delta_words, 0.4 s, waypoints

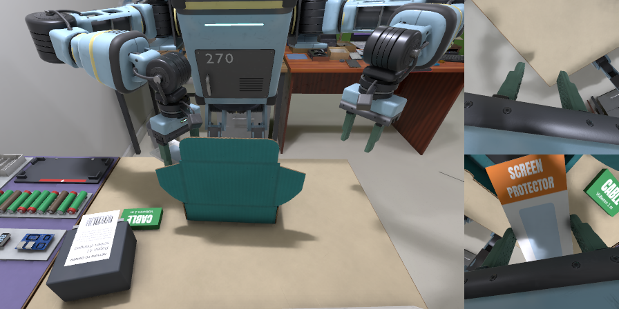R -131 376 479, -1 100 -3, -61 -3 -79, 81. L 294 331 471, 1 100 0, -61 0 79, 50. Base. Camera 1293, -1 62 79, 100 1 0

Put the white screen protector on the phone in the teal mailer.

R right 86 near 28 tipnear 1 ccw 25 tipleft 1 close 10 L right 0 B500500500
